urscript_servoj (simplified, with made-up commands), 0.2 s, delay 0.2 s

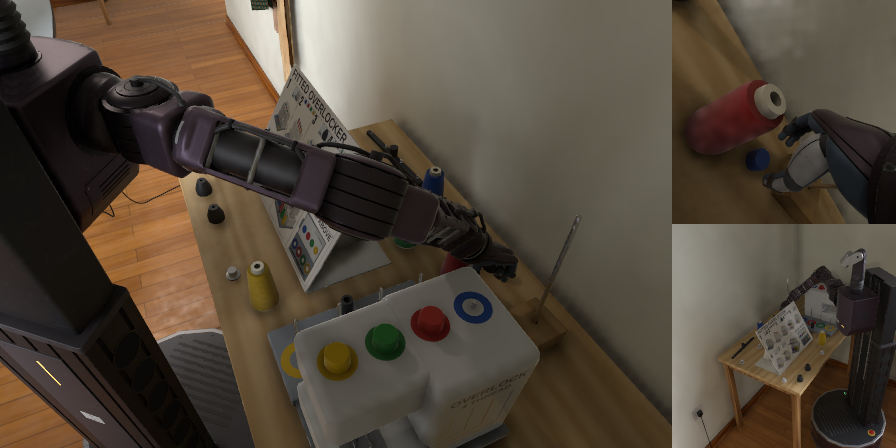R joints 87 102 -132 81 37 -24 64, 234 -667 55, -17 -20 -96, 75 -66 0, 47, tips 12 10 105, 20 69 105, 5 69 105, -8 34 56, -18 33 50. Torso joints 636. Base. Camera -359 -572 769, 66 23 -72, 30 -95 -2
servoj([1.5212, 1.7888, -2.3046, 1.4175, 0.6445, -0.4251, 1.1188])
rq_move(108)
set_thumb([0.012, 0.010, 0.105])
set_index([0.020, 0.069, 0.105])
set_middle([0.005, 0.069, 0.105])
set_ring([-0.008, 0.034, 0.056])
set_little([-0.018, 0.033, 0.050])
set_torso([0.636])
set_base([0.000, 0.000, 0.0000])

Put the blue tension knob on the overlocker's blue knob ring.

servoj([1.4649, 1.7552, -2.3058, 1.3993, 0.5968, -0.3982, 1.2180])
rq_move(107)
set_thumb([0.012, 0.010, 0.104])
set_ring([-0.008, 0.034, 0.055])
set_base([0.000, 0.000, 0.0005])
